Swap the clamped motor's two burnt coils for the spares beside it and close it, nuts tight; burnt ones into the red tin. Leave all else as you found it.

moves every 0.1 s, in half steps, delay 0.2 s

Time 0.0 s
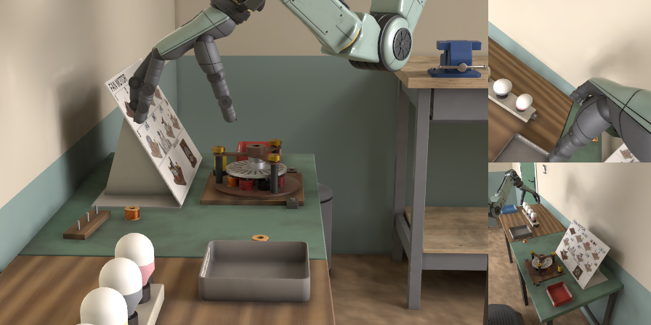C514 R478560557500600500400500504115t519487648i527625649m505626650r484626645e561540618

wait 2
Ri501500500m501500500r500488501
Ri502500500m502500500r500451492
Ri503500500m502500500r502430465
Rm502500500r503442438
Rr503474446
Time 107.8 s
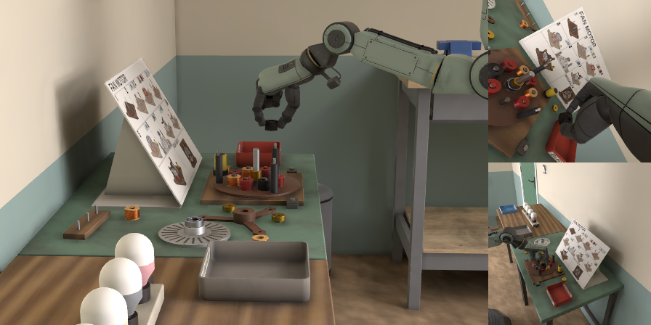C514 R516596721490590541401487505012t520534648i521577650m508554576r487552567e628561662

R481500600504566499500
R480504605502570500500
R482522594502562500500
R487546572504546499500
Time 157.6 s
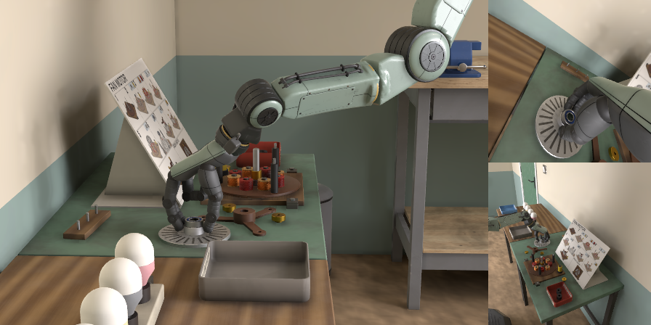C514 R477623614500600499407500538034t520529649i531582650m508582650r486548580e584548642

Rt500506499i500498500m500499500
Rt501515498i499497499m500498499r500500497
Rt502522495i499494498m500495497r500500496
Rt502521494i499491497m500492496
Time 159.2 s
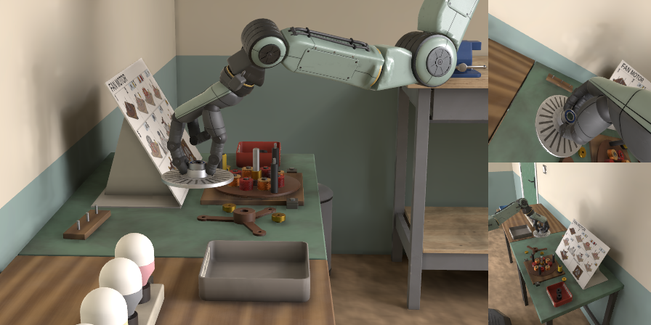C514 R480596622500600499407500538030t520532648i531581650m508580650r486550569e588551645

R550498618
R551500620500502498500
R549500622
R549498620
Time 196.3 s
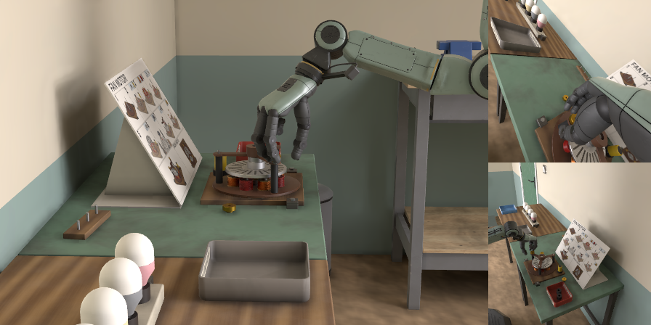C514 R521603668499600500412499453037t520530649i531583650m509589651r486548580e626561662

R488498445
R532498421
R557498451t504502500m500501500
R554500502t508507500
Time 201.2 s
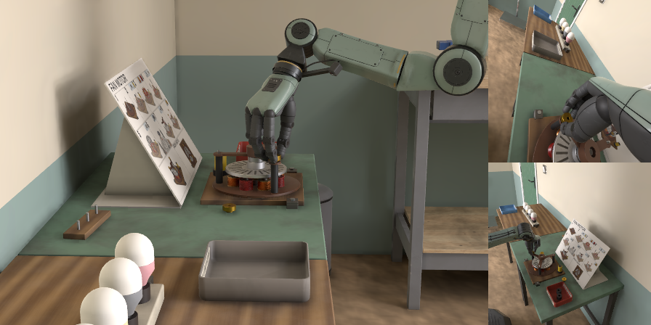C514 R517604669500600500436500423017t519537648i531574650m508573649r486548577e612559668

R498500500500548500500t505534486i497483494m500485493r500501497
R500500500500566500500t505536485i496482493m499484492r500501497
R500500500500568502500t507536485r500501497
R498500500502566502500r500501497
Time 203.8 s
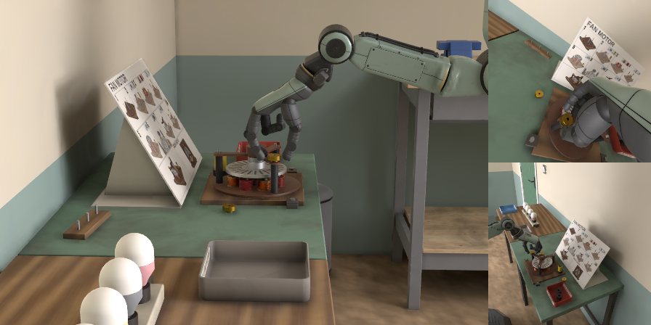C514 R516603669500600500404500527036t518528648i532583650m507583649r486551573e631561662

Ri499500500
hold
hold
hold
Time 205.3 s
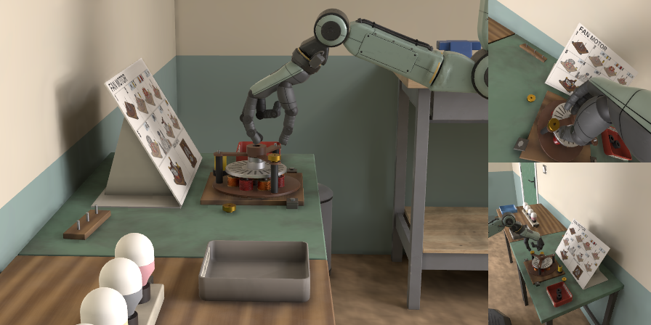C514 R514595676500600500404500526037t519528649i531584650m508584650r486548579e627561662

R443500623
R445500623502498500500
R445500621502496500500
R449506614
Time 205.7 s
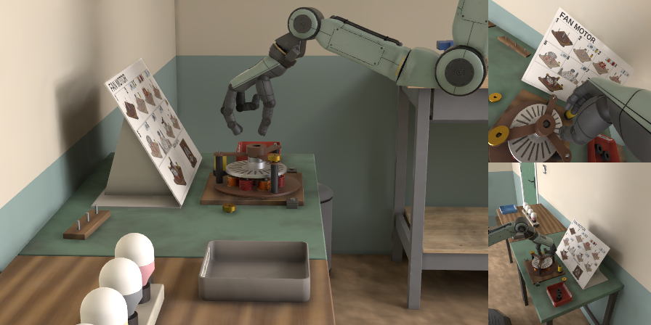C514 R501595704500600499403501524037t519528649i531584650m508584650r486548579e606558672

R454516600502498502500
R467544573
R479572544
R492574518
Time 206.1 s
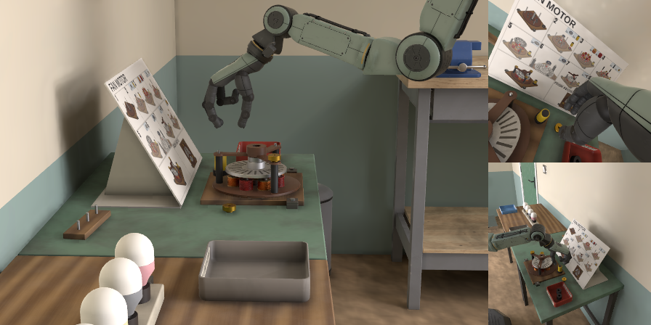C514 R491597726501600499402501521037t519528649i531584650m508584650r486548579e594553682

R498558502
R501534496
R501512496
hold
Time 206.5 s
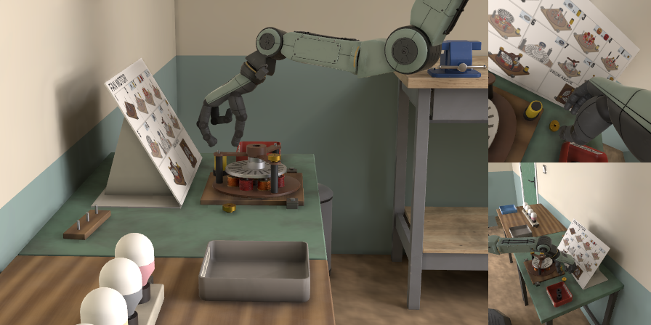C514 R488611732501600499402501521037t519528649i531584650m508584650r486548579e591551685

hold
hold
R500500500
hold
hold
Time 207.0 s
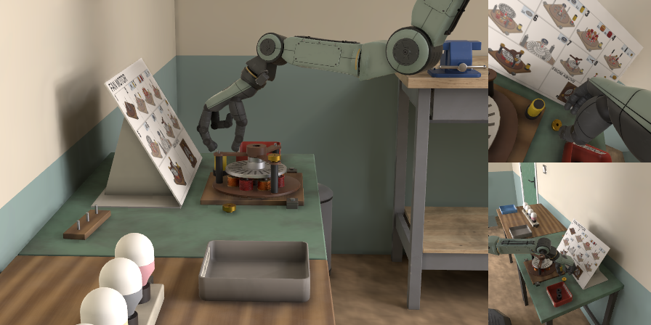C514 R488613732500600500402500521037t519528649i531584650m508584650r486548579e591551685

R502518498
R502536498
R502544498
R502544500
R502538500
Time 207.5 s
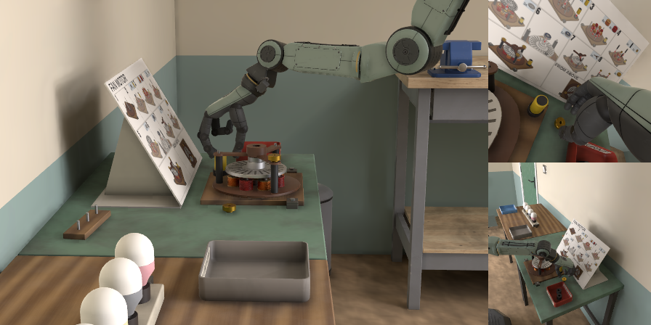C514 R488618732500600500402500521037t519528649i531584650m508584650r486548579e591551685

R500526500
hold
R500502500
hold
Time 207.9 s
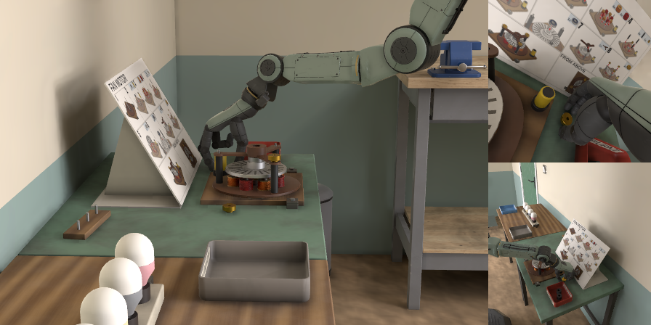C514 R488625732500600500402501521037t519528649i531584650m508584650r486548579e590551685

hold
Rt500503500m500498500
Rt500506500i500496501m500495500
Rt500506500m500495500
Rt500506500i500495500m500495500
Rt500505500i500494500m500495500
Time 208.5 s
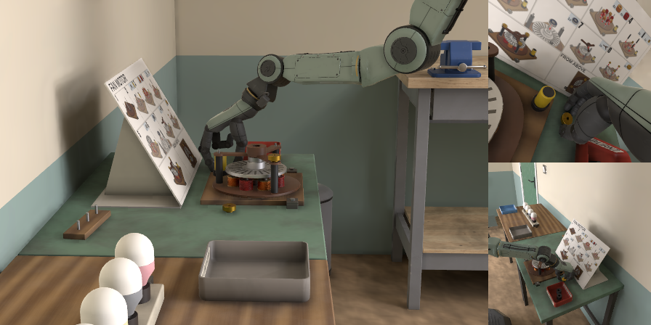C514 R488625732500600500402500521030t519532649i531582650m508581650r486548579e590551685

Rt500505500i500493500m500495500
Rt500502500i500497500m500495500
Rt501504499i500497499m500498499
Rt501512496i499494498m500496498r500500498
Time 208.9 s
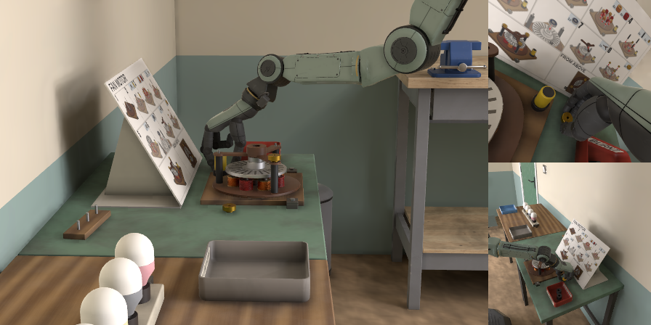C514 R488625732500600500402500521020t519536650i531576651m508575650r486548579e590551685

Rt502519494i499491497m500493497r500500496
Rt502521493i498490496m499492496
Ri498489496m499491496r500500497
R500498500i498489497r500500497
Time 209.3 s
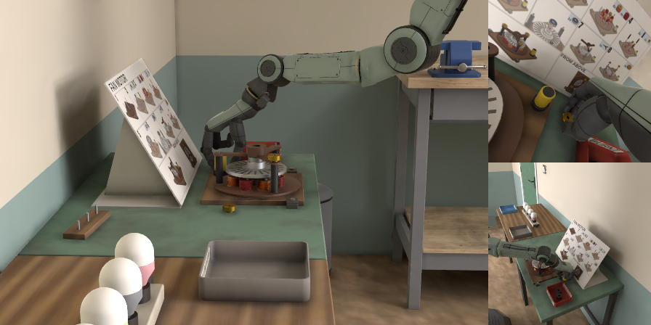C514 R488626732500600500402500521017t520538649i531576650m508575650r486549577e590551685

R500488500r500500497
R500472500r500501497
R500450500r500501497
R502430498
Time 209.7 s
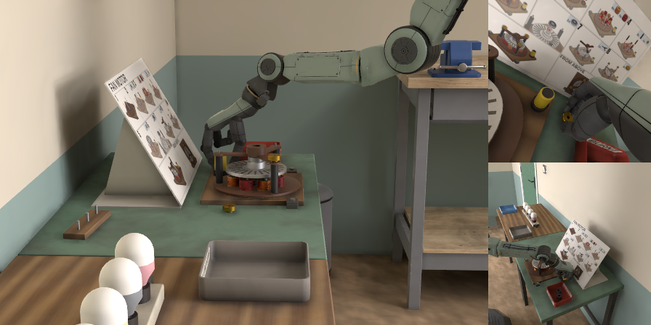C514 R488624732500600500402500522017t520539648i531575650m507575649r486549573e591551685

R503410495r500501497
R510402490500498500500
R531414473
R553438454500496498500r500502498
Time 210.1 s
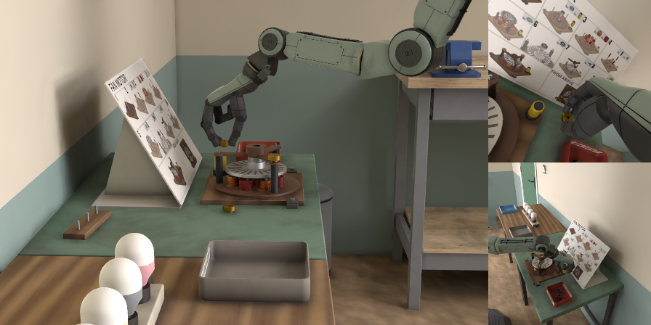C514 R489607731500600500402500521017t520539648i531575650m507575649r486550569e593552684

R572466435498494498500
R584488424498494498500
R586500424500494498500
R577504432
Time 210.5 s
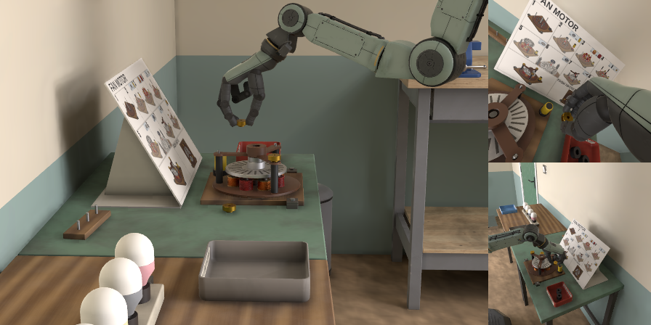C514 R502595720499600500402499518017t520539648i531575650m507575649r486552567e602556677

R558510448498496498500t501518494
R539516465
R518522482
R505524495
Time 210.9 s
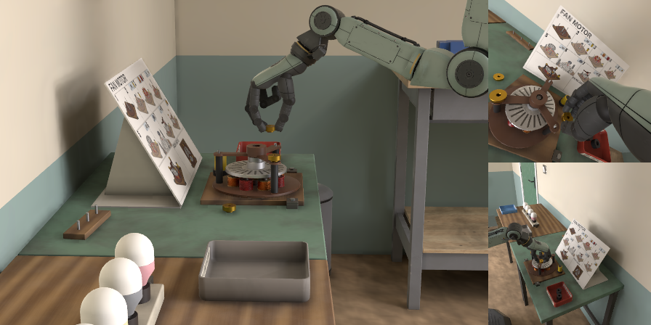C514 R517596707499600500401499516017t520539648i531575650m507575649r486552567e619560667

R500516500
R500506500
hold
hold
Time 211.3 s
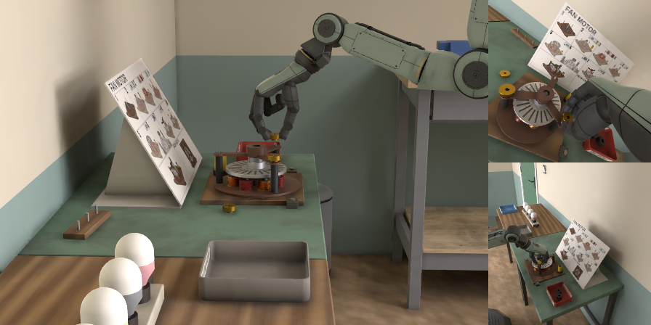C514 R518600705500600500401500515017t520539648i531575650m507574649r486552567e623561665

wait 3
R504502499
R506506499
R503508497
R502508498
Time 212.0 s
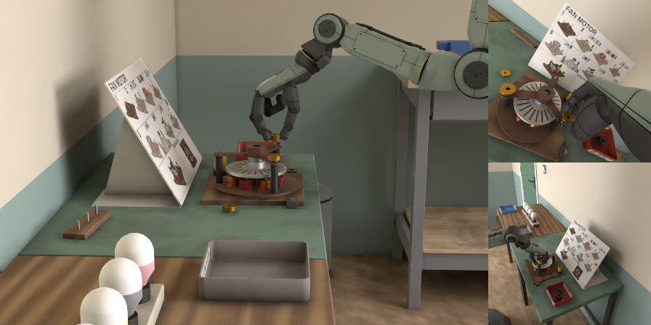C514 R519600705500600500401500515017t520539648i531575650m507574649r486552567e623561665

R500506500
R500504500500504500500
R500504500500522500500
R500502500500544500500
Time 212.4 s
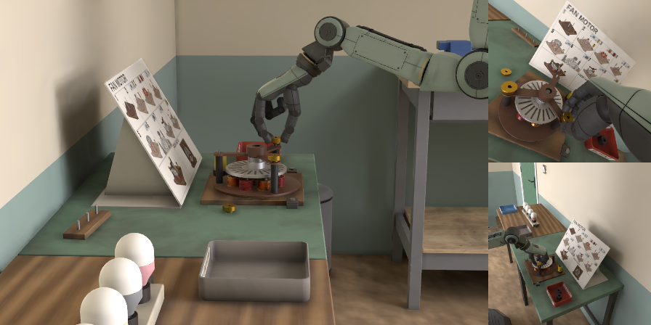C514 R519602705500600500401500516017t520539648i531575650m507574649r486552567e624561664

R500500500500554500500t500518494i498489496
R500498500502550500500
R500498500502530500500
hold
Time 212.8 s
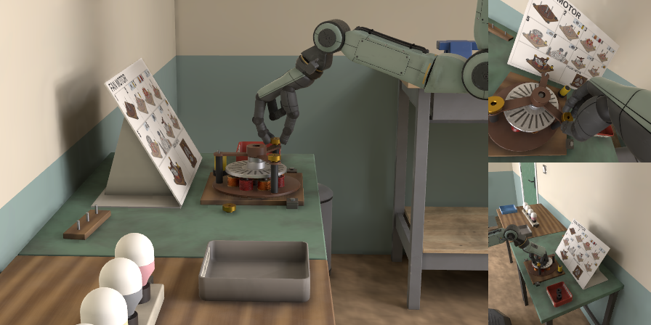C514 R519602705500600499411500546016t519539648i531575650m507575649r486552567e626561663

R502498502500502500500
hold
hold
Rt502514497i499492498m500494498
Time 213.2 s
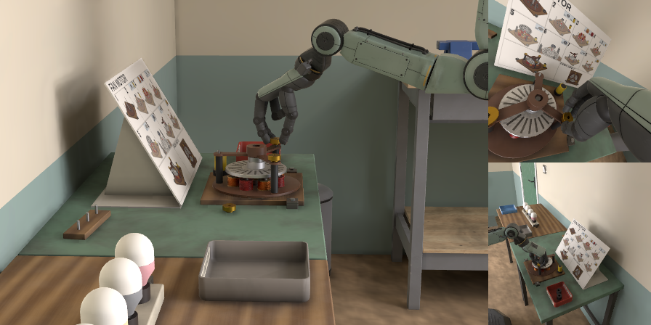C514 R519602705500600500416500554016t518539648i531575650m507575649r486552567e626561662

Rt501505499i499497499m500498499
Rt500499500i500501500m500501500
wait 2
Rt500499500i499500500m500501500
Rt500497500i499503500m500503500
Rt500492500i499507500m500507500r500498504
Rt501494500i500507499m500505500r500498506
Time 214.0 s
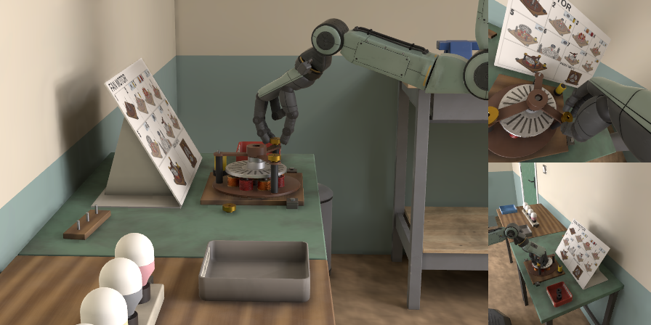C514 R519602705500600500416500554021t518537649i531577650m507577650r486552567e626561663

Ri500503500r500499506
Rm501500500r500499507
Ri500499500r500499506
R502500502i500499500r500498505
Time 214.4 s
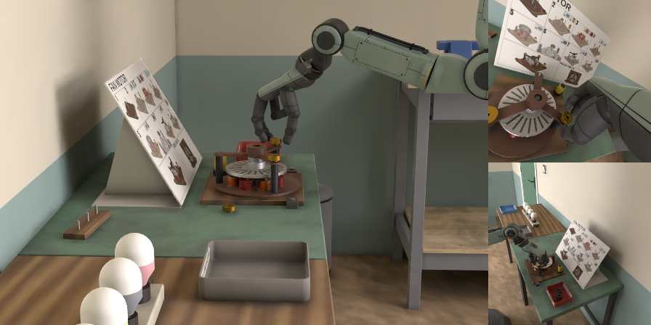C514 R519602705500600500416500554034t519530649i531584650m507583650r486550573e626561663

R521504512
R534506525
R505504532
R467502526i500496499
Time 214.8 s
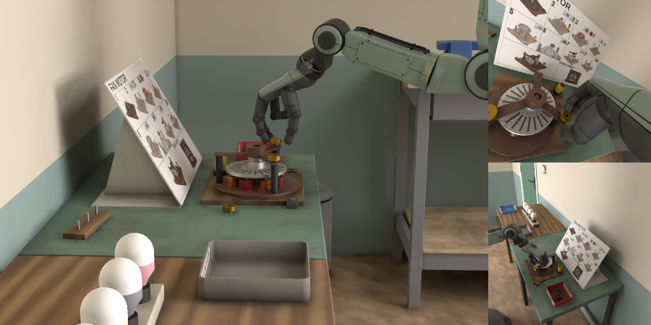C514 R521603706500600500416500554034t519530649i531584650m508583650r486548579e627561662

R445500481
R447502436i500499500
R487500429i500501500
R531498456t507508500
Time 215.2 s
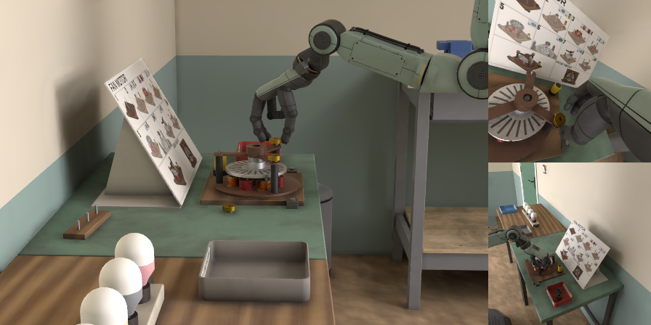C514 R517603709500600500416500554035t515528649i531582650m508583650r486548579e623561664

R557500516t502502500
R553498566
R515502570t499499500
R470504541i498494500m499497499
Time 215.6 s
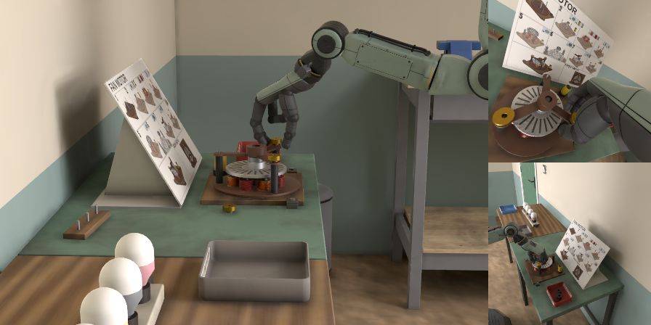C514 R520603701500600501416499554036t520530649i531583650m509589651r486548579e628561662

R445500483i499497500
R449500433i500499500
R487498429
R530498459t506507499
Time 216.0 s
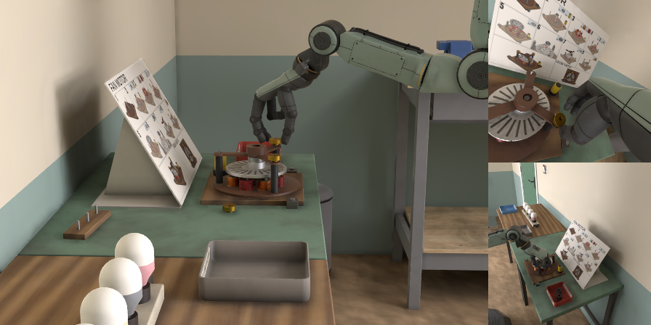C514 R517603709500600500416501554036t515527649i530582650m508582650r486548579e623561664

R557500518t502502500
R553500566t500501500
R515502568
R472502541
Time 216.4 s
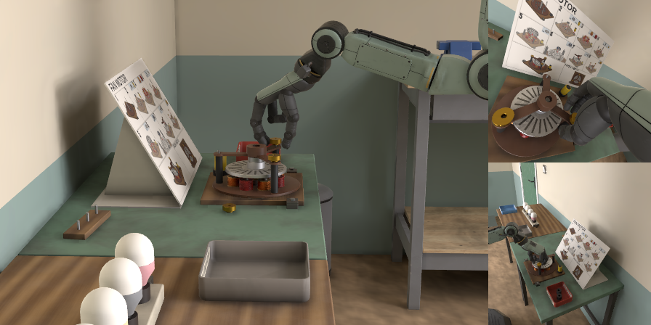C514 R520603701500600501416499554036t520530649i531582650m509589651r486548579e628561662

R445500483
R447500436
R487498431
R530498459t506507499
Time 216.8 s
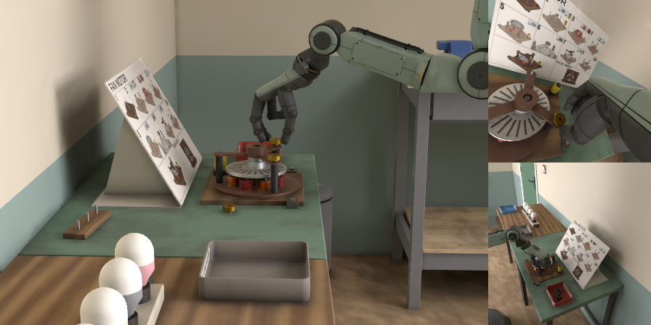C514 R517603709500600500416500554036t515527649i531583650m508582650r486548579e623561664

R557502516t502502500
R553500566
R515502570t499500500
R472504541
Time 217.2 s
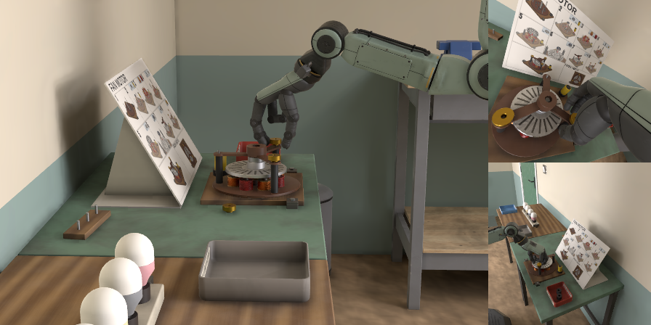C514 R520603701500600501416499554036t520530648i531582650m509589651r486548579e628561662

R445500483
R447500434
R487498429
R530498459t507507500
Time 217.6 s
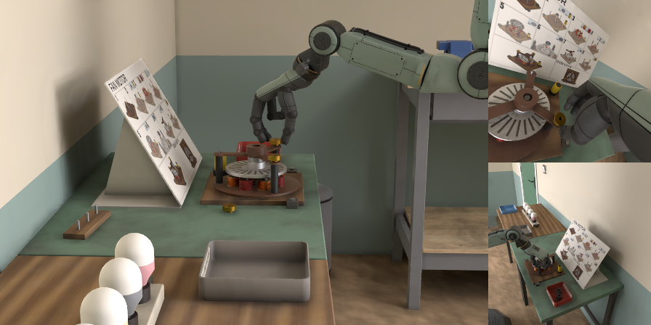C514 R517604709500600500416501554035t515528649i531583650m508582650r486548579e623561664

R557500518t502502500
R553498566
R515502570t499500500
R473504543
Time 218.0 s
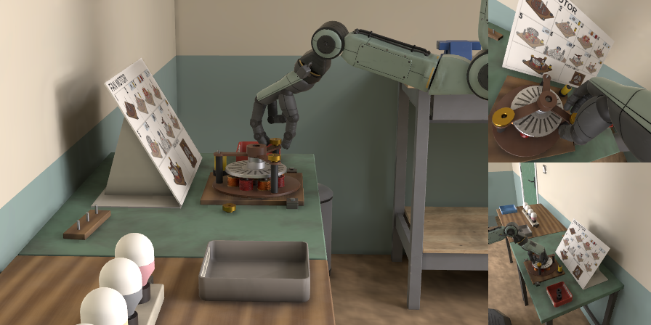C514 R520603701500600501416499554036t520530649i531582650m509589651r486548579e628561662

R445500483
R447500434
R487498429
R530498459t507507499
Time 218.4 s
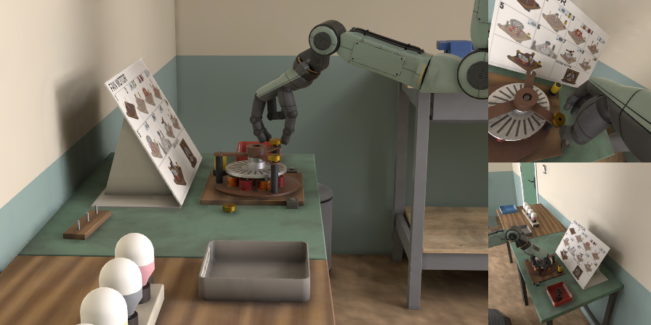C514 R517604709500600500416501554036t515528649i531583650m508582650r486548579e623561664

R557500518t502502500
R553498566
R515502568t499499500
R472504541
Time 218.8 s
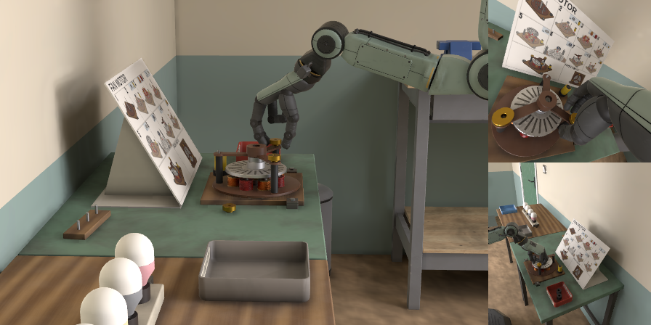C514 R520603702500600501416499554036t520530649i531582650m509589651r486548579e628561662

R445500483
R443500437
R464498447t504503500
R483498479t506508500
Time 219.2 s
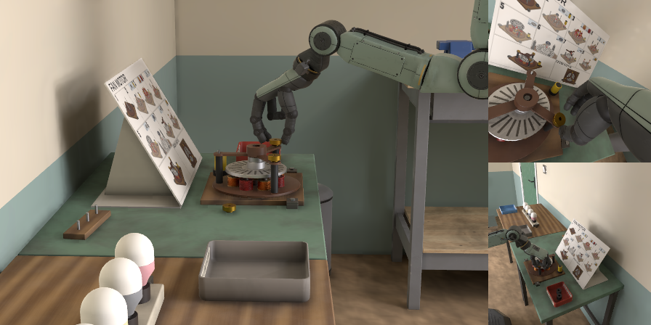C514 R517604709500600500416500554036t516527649i531583650m508582650r486548579e623561664

Rt501503500
hold
Rt499499500
hold
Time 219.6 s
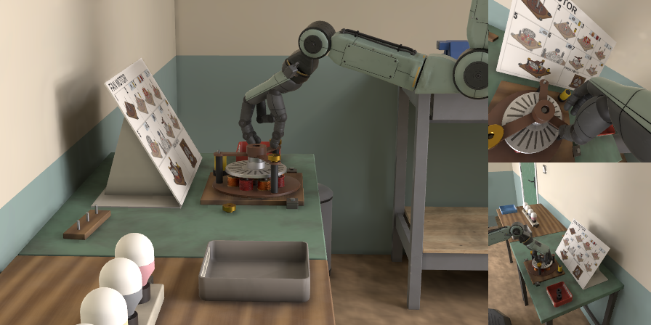C514 R512603702500600500416500554033t520530649i531582650m508582650r486548579e621561664

R514500491
R536500478
R553500497
R559498546
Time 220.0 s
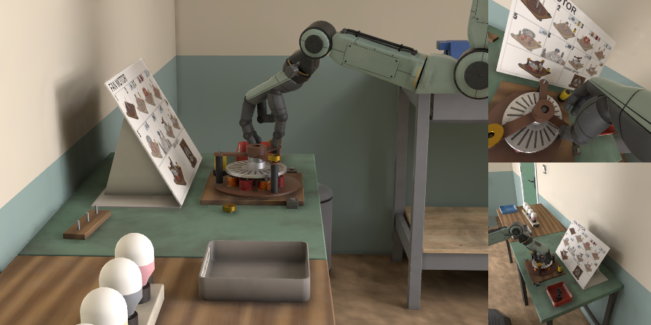C514 R513603701500600500416500554034t519529649i531582650m508582650r486548579e622561664

R536500572m500497499
R490504559m500494499
R456502514i499495499m500499500
R441500454i500499500
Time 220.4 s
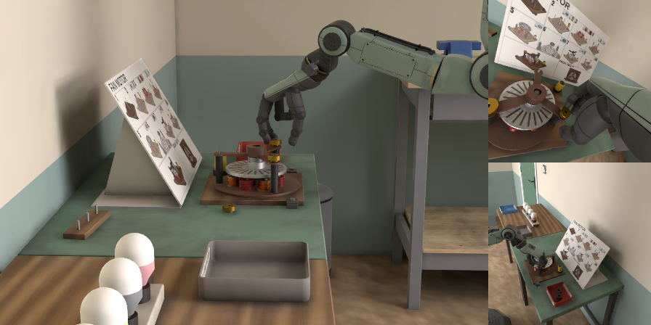C514 R523603708499600500416500554036t519529649i532586651m508583650r486548579e629561662

R466500428
R509498439t507507500
R546500488
R560500548t501501500
